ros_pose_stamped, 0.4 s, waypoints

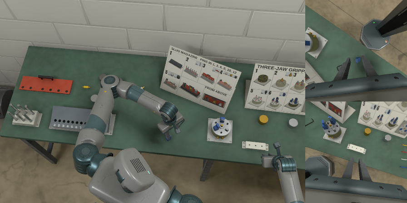R 532 -475 179, 36 22 -91, 50 -87 -1, 20. L 438 6 132, -6 -11 -99, -89 45 0, 46. Base. Camera -92 -252 1846, 35 23 -91, 46 -89 -5
right_pose: {position: {x: 0.5317, y: -0.4753, z: 0.1785}, orientation: {x: -0.943, y: -0.252, z: -0.209, w: 0.059}}
right_gripper: {position: 0.0197}
left_pose: {position: {x: 0.4378, y: 0.0059, z: 0.1320}, orientation: {x: 0.522, y: -0.850, z: 0.030, w: 0.053}}
left_gripper: {position: 0.0457}
base: {forward: 0.0000, left: 0.0000, turn_left: 0.000}

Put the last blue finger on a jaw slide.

right_pose: {position: {x: 0.5316, y: -0.4751, z: 0.1787}, orientation: {x: -0.943, y: -0.252, z: -0.209, w: 0.058}}
left_pose: {position: {x: 0.4495, y: 0.0311, z: 0.0453}, orientation: {x: 0.510, y: -0.858, z: 0.030, w: 0.053}}
